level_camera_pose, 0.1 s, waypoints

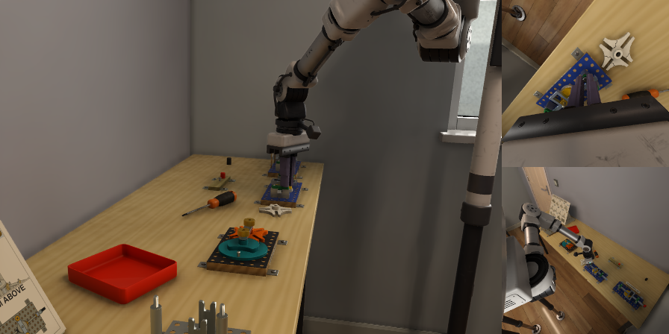R 97 293 1109, 0 100 -1, -66 -1 -75, 7. Base. Camera 350, 1 23 97, 100 -3 0
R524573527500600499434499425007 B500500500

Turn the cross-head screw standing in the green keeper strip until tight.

R524573528500600499435499424024
